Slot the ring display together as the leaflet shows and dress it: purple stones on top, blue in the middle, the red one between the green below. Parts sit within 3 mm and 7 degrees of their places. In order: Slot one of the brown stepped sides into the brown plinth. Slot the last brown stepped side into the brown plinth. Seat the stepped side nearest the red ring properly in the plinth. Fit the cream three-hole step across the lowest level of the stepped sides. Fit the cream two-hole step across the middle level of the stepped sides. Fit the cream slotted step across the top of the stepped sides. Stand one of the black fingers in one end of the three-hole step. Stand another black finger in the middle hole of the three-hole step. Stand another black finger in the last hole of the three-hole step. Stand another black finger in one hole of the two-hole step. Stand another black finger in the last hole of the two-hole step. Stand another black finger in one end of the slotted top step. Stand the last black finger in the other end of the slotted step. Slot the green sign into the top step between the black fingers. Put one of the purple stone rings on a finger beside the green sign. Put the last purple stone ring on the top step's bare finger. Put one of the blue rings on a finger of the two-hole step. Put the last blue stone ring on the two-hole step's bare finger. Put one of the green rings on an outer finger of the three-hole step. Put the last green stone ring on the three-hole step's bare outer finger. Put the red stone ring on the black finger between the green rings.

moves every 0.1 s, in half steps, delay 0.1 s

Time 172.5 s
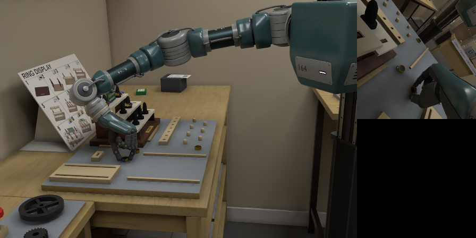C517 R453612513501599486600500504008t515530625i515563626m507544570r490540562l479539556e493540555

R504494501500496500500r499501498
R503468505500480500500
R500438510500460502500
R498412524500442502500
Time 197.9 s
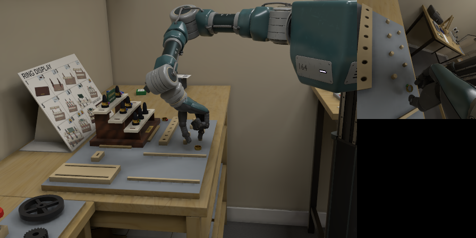C517 R505606530508599489578500563016t515525624i515569625m507543574r490541566l479539560e503524586

R512514502
R519528505
R517534505
R512530502
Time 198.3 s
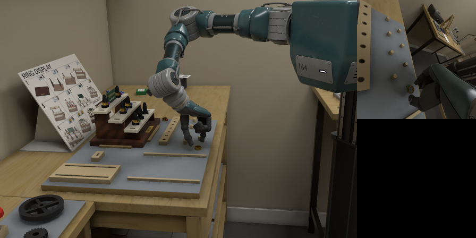C517 R507610531508599489578500563016t515525624i515569625m507543574r490541566l479539560e503525586

R506518501
R504506499
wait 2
Rt500503500i500496500
hold
Ri500496500
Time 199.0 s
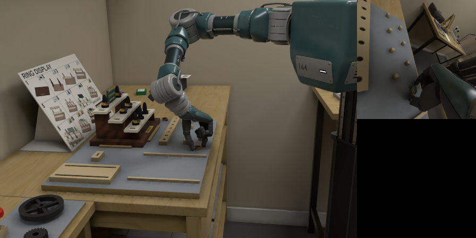C517 R508613531508599489578500563015t515526624i515568625m507543574r490541566l479539560e503527585

Rt499503500i500496500
Ri500496500
Rt500503500i501495500
Rt500503501i501494500
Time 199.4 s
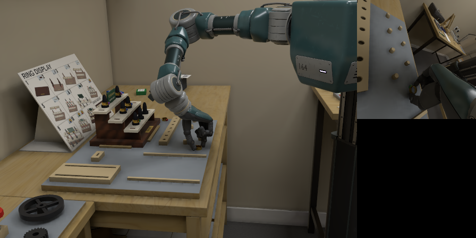C517 R508613531508599489578500563010t515529624i515565626m507543574r490541566l479539560e503527585

Rt500501500i500496499
Rt501504499i501494498m500500498r500500498l500500498
Rm500500497r500500497
R500486502500512500500t501507498i501493498m500500497l500500497
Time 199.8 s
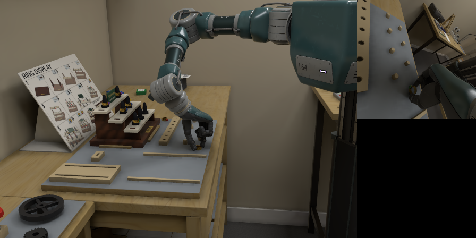C517 R508613531508599489578500563009t515529625i515563626m507544574r490541565l479539559e503527585

R497462508500530500500i501493499m500500497r500500497
R486440520500550500500m500500497l501501498
R474430536500564500500t500506499m500500497r500501498
R461434550500572500500
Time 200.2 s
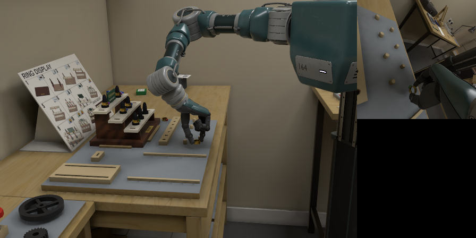C517 R506606533506599488588500547008t515530624i516562626m507544570r490540562l479539556e507525592

R453442559500574500500r500501499l500501499
R449450562500574500500
R445456564502574500500
R444462568502574500500
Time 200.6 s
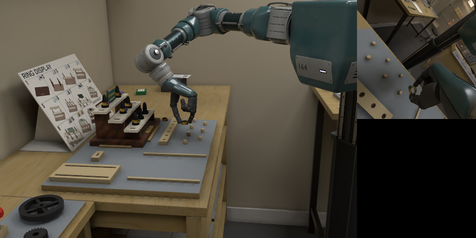C517 R497594544500599486600500498008t515529625i516562626m507544568r490542560l479541555e521523607

R444468570500574500500
R443472572500572500500
R441476571500572500500
R441480571502574502500
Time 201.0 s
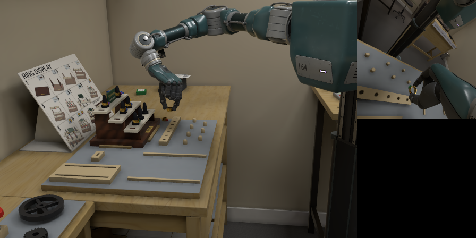C517 R485588559493599488585499448008t515529625i516562626m507544568r490542560l479541555e532525615

R441484571502574502500
R441488571502574502500
R439492571500574500500
R447500564500568500500e519510509
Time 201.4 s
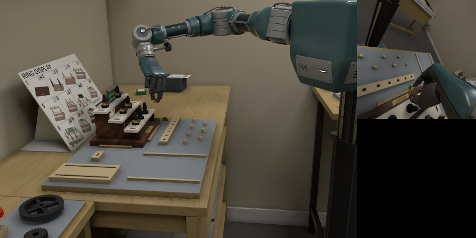C517 R472584574488599493548500412008t515529625i516562626m507544568r490542560l479541555e540526619

R456512553500558502500e515510507
R472514534502540502500e511508506
R489508514502520502500e504502503
Re500500500
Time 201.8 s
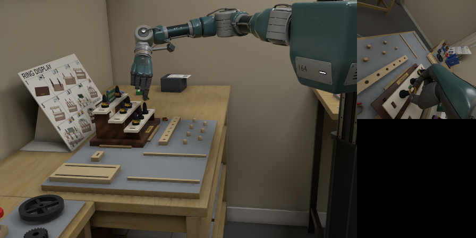C517 R463586586487599498509499400008t515529625i516562626m507544568r490542560l479541555e543528620

hold
R502498498
R502500498
R501504496500500498500
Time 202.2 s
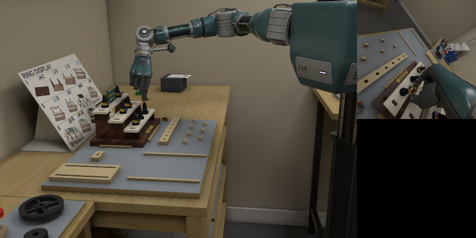C517 R462586586486599499507499400008t515529625i516562626m507544568r490542560l479541555e543528621

R501512494
R501522494
R503532496
R504534499
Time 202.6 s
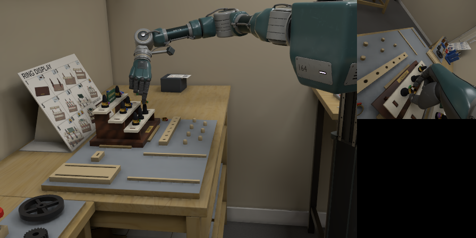C517 R462590585487599499507499400008t515529625i516562626m507544568r490542560l479541555e542528620

R504534499t501507498m500500499r500500499
R504526499
R502516498
R502506498
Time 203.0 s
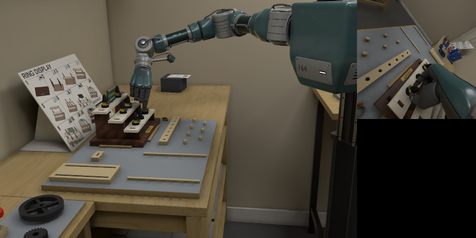C517 R462596586487599499507500400008t515530624i516562626m507544567r490541560l479541554e541528620

hold
R504500499
hold
R504500499500500498500
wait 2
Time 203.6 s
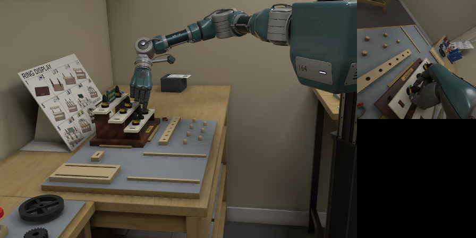C517 R462597586487599499507499400008t515530624i516562626m507544567r490541560l479541554e541528619

hold
Rt500503499i500497499
R502498498t501500500i500499500
Rt500499500i500501500
Rt500499500i500502500
Rt500498500i500502500
Rt500497500i500503500
Rt500495500i500506499m500500502r500500502l500500502
Rt500498500m500499504r500499504
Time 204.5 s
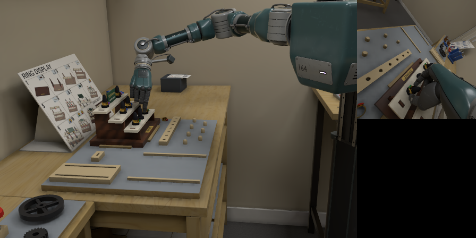C517 R462597586488599499507500400013t515526624i516565626m507544567r490541560l479541554e540528619

Ri500503500m500498504r500499505
Rt500501500m500499503r500499503l500500502
R502482500m499501503r500500502
R502456500m499501502
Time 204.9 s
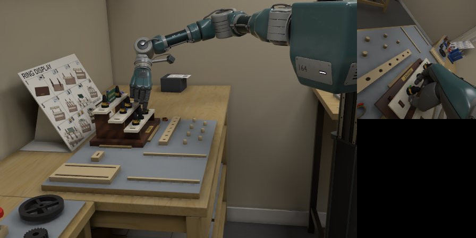C517 R462597585488599499507500400017t515524624i516570626m507542571r490540565l478541557e540528619

R508438503500502502500r500500501l500499501
R516438511501504504500m500501501
R530456529501506506500
R548486555499508508500i499499499l501499501
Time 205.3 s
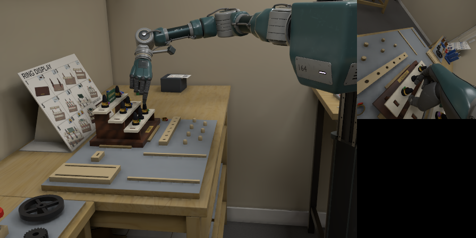C517 R463587587486599499505500400017t515525624i516570626m506543573r490540566l478540558e544528621

R557518569498510510500e577516523
R559540569500512510500e580520520
R551558557500512512500e567518513
R543572548500510512500e551512509
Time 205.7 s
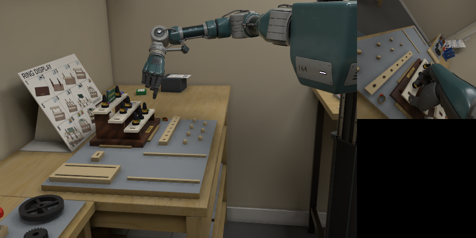C517 R473589599480598500499500400017t515525624i515569625m506544574r490540566l479539559e559531625

R531574534500510510500e536512504
R519568517501508508500
R507546505501506506500
R504524501
